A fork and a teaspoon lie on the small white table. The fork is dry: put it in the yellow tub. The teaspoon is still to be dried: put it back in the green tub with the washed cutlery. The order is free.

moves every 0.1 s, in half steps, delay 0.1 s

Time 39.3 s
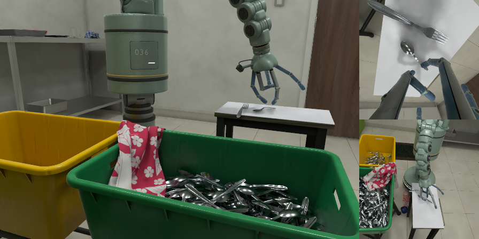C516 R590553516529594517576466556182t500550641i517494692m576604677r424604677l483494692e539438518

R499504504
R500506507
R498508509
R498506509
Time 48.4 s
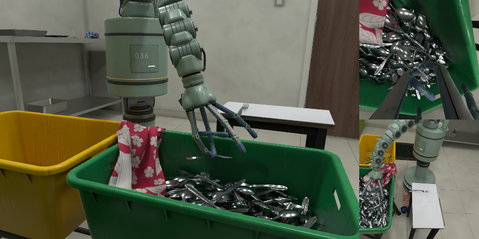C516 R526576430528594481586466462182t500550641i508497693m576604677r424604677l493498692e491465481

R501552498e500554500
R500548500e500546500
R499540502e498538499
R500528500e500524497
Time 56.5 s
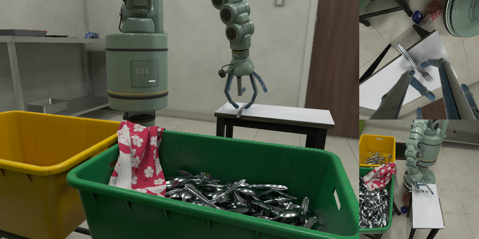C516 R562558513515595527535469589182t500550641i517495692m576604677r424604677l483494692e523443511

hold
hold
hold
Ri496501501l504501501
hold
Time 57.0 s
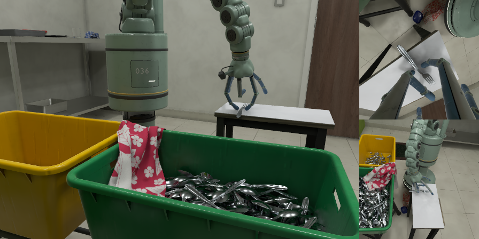C516 R562559513515595527535470589182t500550641i517495692m576604677r424604677l483494692e523444511

Ri496501501l504501501
Ri494502499l505502500
Ri494502499l506502499
Ri494502499l506502499
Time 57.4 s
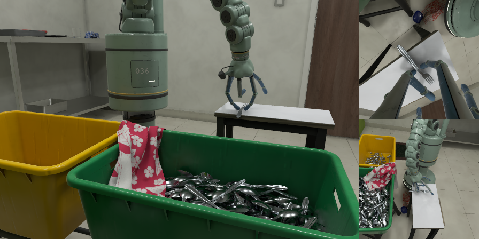C516 R562559513515595527535470589182t500550641i512496693m576604677r424604677l488496693e523444511

hold
Ri495502498l506502498
Ri493502497l509503497
Ri492503496l509503496
Ri491503496l509503496
hold
R500498500
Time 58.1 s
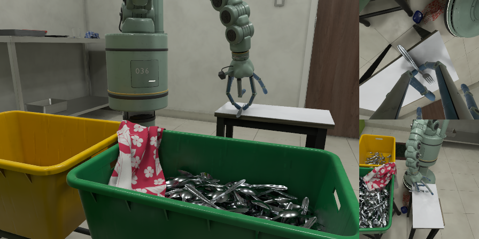C516 R562559513515595527535470589182t500550641i508497692m576604677r424604677l492497692e523444511

R500494500
R500488500
R500480500
R500476500
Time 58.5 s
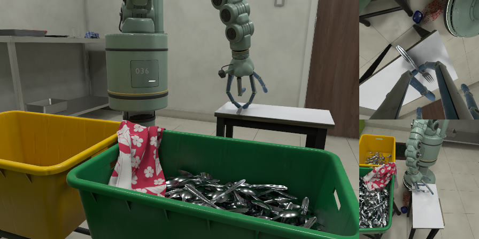C516 R562557513515595527535469589182t500550641i508497692m576604677r424604677l492497692e523443511

R500474500
R500476500
R500486500
hold
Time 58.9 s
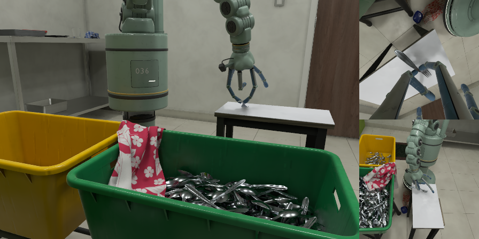C516 R563552513515595526535470589182t500550641i508497692m576604677r424604677l492497692e523438513

hold
R499500502
hold
R494488498
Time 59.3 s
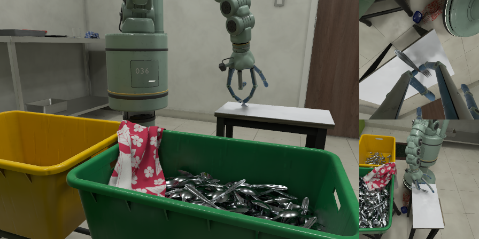C516 R562552513515595527535470589182t500550641i508497692m576604677r424604677l492497692e523438513

R484466495
R467446488499502502500
R447436478495508504500
R429446464491514506500
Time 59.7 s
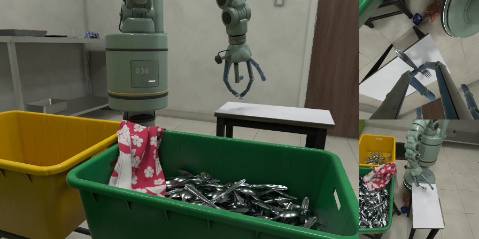C516 R558544511516595525536471588182t500550641i508497692m576604677r424604677l492497692e521432515

R415468454487520508500
R411488446483526510500
R409496444480528510500
R409498444481530508500
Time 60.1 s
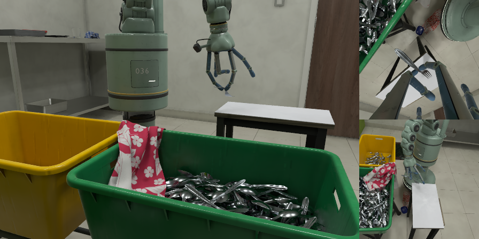C516 R540538500515598513552481583182t500550641i508497692m576604677r424604677l492497692e515420519

R408500443480530507500
R409500442480530507500e466482492
R410498440478528506500
R409500442479528504500
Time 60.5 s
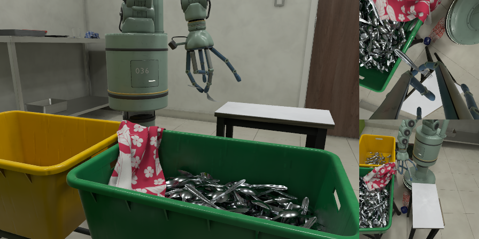C516 R520538487514599497569493572182t500550641i508497692m576604677r424604677l492497692e507416518

R409500442478530503500
R408502443479530502500
R406502445480530500500
R401502456483530500500
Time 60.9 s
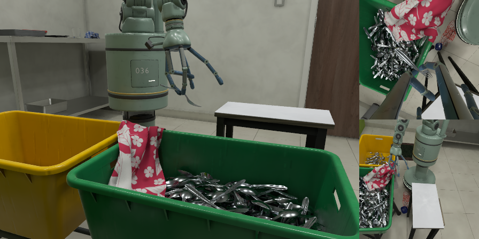C516 R501538474512597480583501556182t500550641i508497692m576604677r424604677l492497692e493413511

R394502471487530498500
R391502486492530497500
R390502500496530495500e370506497
R390500503499528494500e380504507
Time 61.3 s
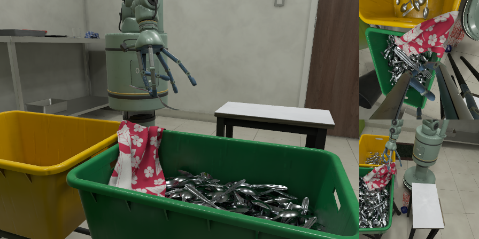C516 R479538469511595471593501537182t500550641i508497692m576604677r424604677l492497692e465413504

R389498504502528491500e386502512
R387500508503528492500e392502517
R388502509503528492500e399502522
R391502508503528492500e410502523
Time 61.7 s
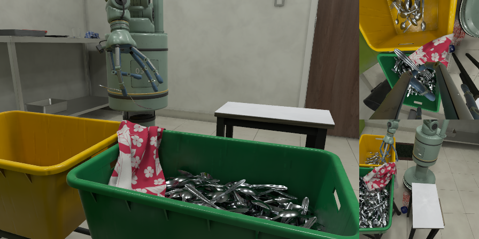C516 R456538470511594469598494518182t500550641i508497692m576604677r424604677l492497692e439414507

R391500508503528492500
R388500509503528492500
R387500508502528491500
R390502507503528490500
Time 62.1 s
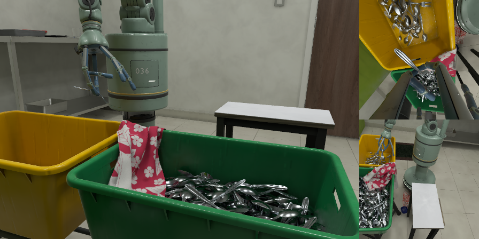C516 R432538472511594469599488497182t500550641i508497692m576604677r424604677l492497692e420414512

R391506506503526492500
R404526505503522492500
R422558504501516496500
R441576496498510499500
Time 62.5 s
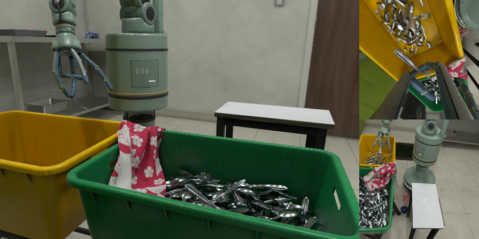C516 R411542473512594469596481480182t500550641i508497692m576604677r424604677l492497692e407417514

R462582497
R475570496499502502500
R484554498
R493532500
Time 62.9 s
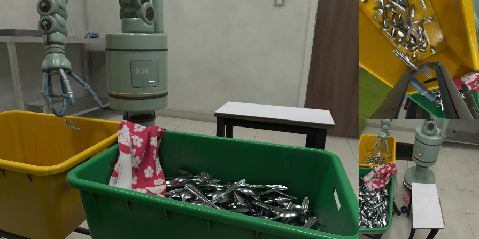C516 R403558472512594468595480477182t500550641i508497692m576604677r424604677l492497692e396432513

hold
hold
hold
hold
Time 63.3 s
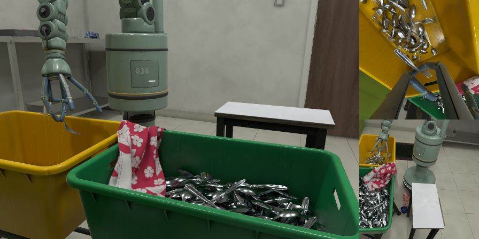C516 R403561472511594468595481477182t500550641i508497692m576604677r424604677l492497692e394436513

hold
R499522494
R497544488
R496568485
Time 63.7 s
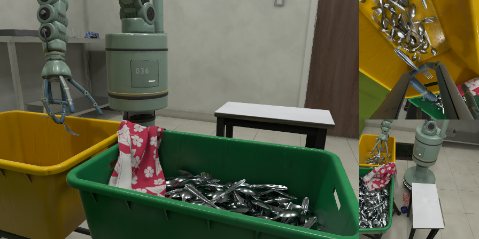C516 R403564471512594468595480477182t500550641i508497692m576604677r424604677l492497692e394438513

R498582486
R500594493499498502500
R496594499
R495596504
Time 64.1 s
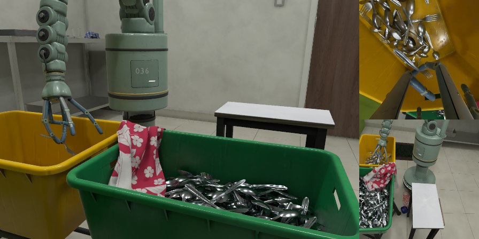C516 R403581469513594469595480478182t500550641i508497692m576604677r424604677l492497692e395454508

R493594502499502502500
R495594504
R496590502498502503500
R496582499
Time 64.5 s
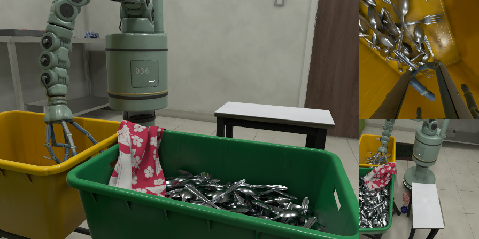C516 R403602469513594469595479478182t500550641i508497692m576604677r424604677l492497692e402474503

R495570496
R498556499e515558496
R501538496e500536497
R502520501
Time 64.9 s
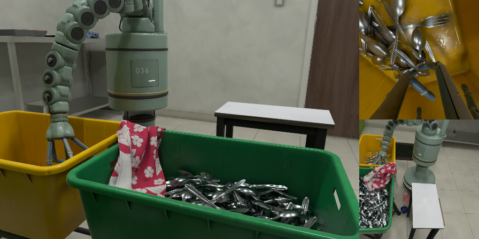C516 R402615469512594469595480478182t500550641i508497692m576604677r424604677l492497692e408490501

hold
R500500500
hold
hold
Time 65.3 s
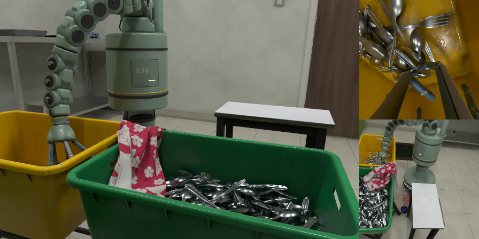C516 R402617469512594468595481477182t500550641i508497692m576604677r424604677l492497692e408493501

R500504500
R500508500e493508500
R500510500e490510500
R498510499e490510500
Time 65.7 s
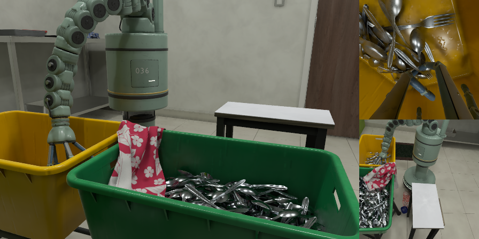C516 R402618469512594468595481477182t500550641i508497692m576604677r424604677l492497692e408494501

R500510500e490508500
R499510502
R500510500
R498510499
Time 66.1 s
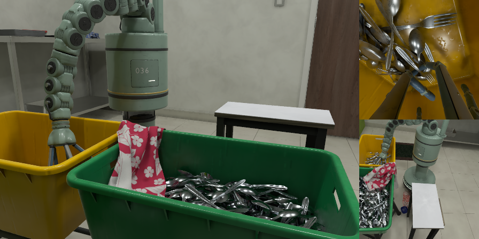C516 R403620469512594468595481477182t500550641i508497692m576604677r424604677l492497692e406495501

hold
hold
hold
Ri504499499l496499499
hold
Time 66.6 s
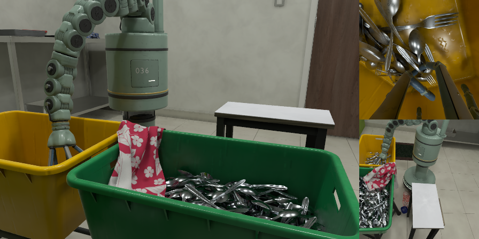C516 R402621469512594468595481477182t500550641i508497692m576604677r424604677l492497692e406497501

Rl496499499
Ri504499499l496499499
Ri504499499l496499499
Ri504499500l495498500
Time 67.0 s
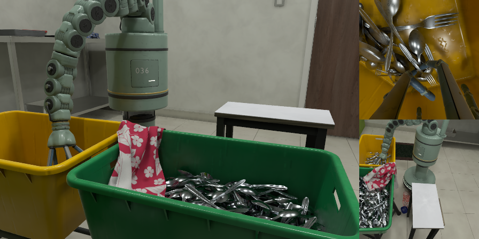C516 R402621469512594468595481477182t500550641i512496691m576604677r424604677l488496691e406497501

Ri506498501l494498501
Ri506498501l494498501
Ri506498500l494498500
Ri506498500l494498500
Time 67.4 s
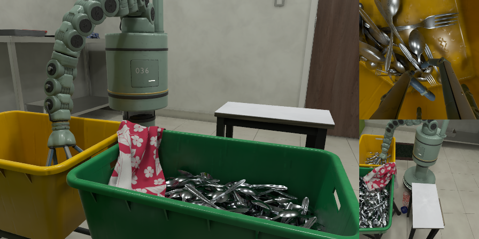C516 R402621469512594468595481477182t500550641i518494691m576604677r424604677l481494691e406497501

Ri506498500l495498500
hold
R500496500
R500476500
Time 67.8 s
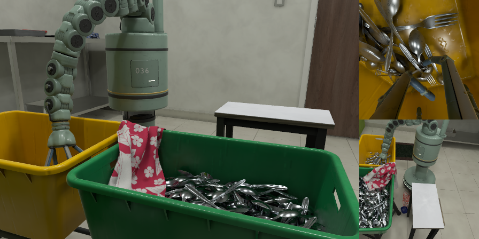C516 R402621469512594468595481477182t500550641i526492691m576604677r424604677l474492691e406497501

R500452500
R500424500
R501404498
R504392498
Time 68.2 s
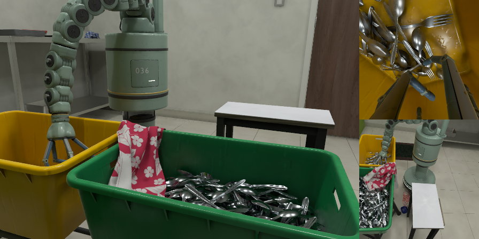C516 R402612469511594467596481477182t500550641i526491691m576604677r424604677l474492691e404487502

R501392498
R500392497
R498392499
R498392499
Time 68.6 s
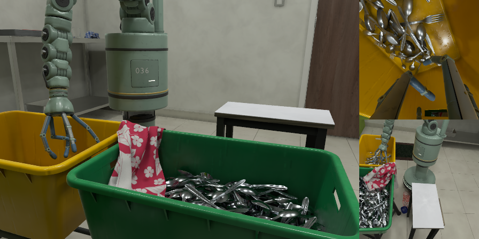C516 R403590469510594467595481477182t500550641i526491691m576604677r424604677l474492691e397464506

R498394503
R503396512502498497500
R504396521
R510398530
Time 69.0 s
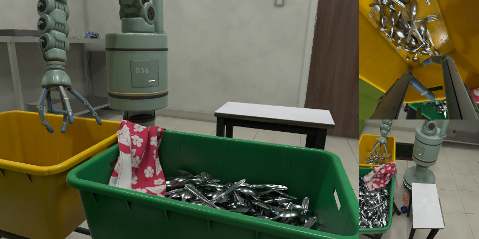C516 R403567469511594467596481478182t500550641i526491691m576604677r424604677l474492691e395442510

R512402534
R512412534
R510424530
R506444525
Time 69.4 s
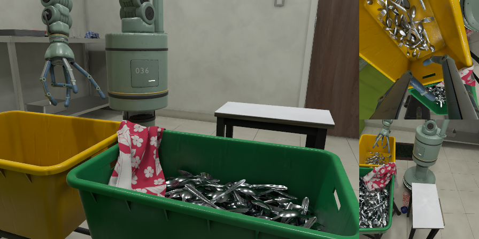C516 R406546475511594467596481478182t500550641i526491691m576604677r424604677l474492691e400422516

R504462515
R501480508
hold
hold
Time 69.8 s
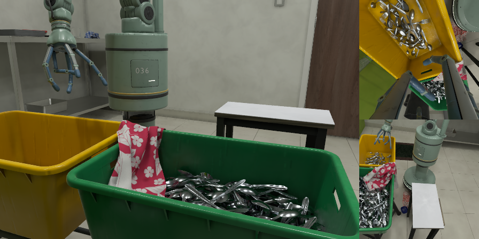C516 R407537479511594467596481478182t500550641i526491691m576604677r424604677l474492691e406413518

hold
hold
hold
hold
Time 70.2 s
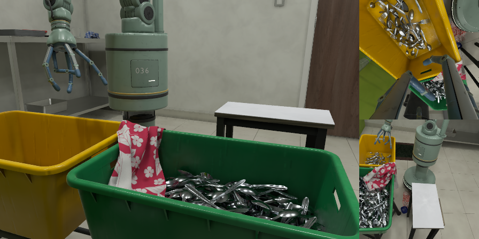C516 R407537479512594468595480478182t500550641i526491691m576604677r424604677l474492691e407413517

hold
hold
hold
hold
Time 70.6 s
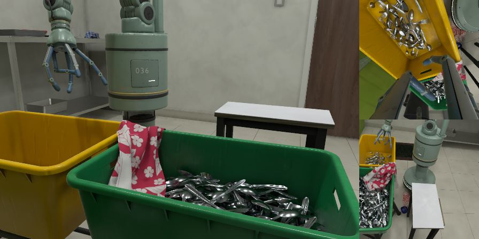C516 R407537479512594468595480478182t500550641i526491691m576604677r424604677l474492691e407413517

hold
hold
hold
hold
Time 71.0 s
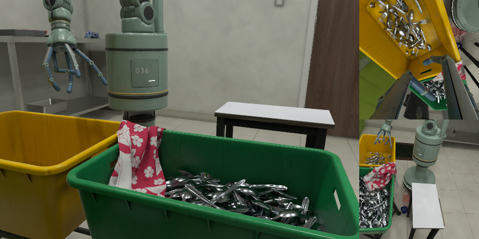C516 R407537479512594468595480478182t500550641i526491691m576604677r424604677l474492691e407413517

done
